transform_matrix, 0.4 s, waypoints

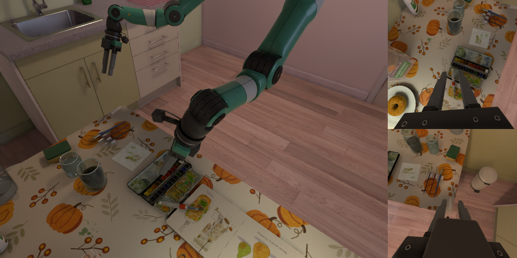R 556 -300 214, 43 25 -86, 50 -87 0, 28. L 534 312 223, 35 -29 -89, -64 -77 0, 28. Base. Camera 650 703 734, -34 -65 -68, -88 47 -1
right matrix: 0.748 0.501 0.435 0.556 0.433 -0.866 0.252 -0.300 0.503 0.000 -0.865 0.214; gripper: 0.028
left matrix: 0.685 -0.641 0.347 0.534 -0.570 -0.768 -0.293 0.312 0.454 0.003 -0.891 0.223; gripper: 0.028
base: 0.000 0.000 0.000

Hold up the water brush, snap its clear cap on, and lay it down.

right matrix: 0.748 0.500 0.435 0.556 0.433 -0.866 0.251 -0.300 0.503 0.000 -0.864 0.180
left matrix: 0.685 -0.641 0.346 0.535 -0.570 -0.768 -0.293 0.311 0.454 0.004 -0.891 0.191
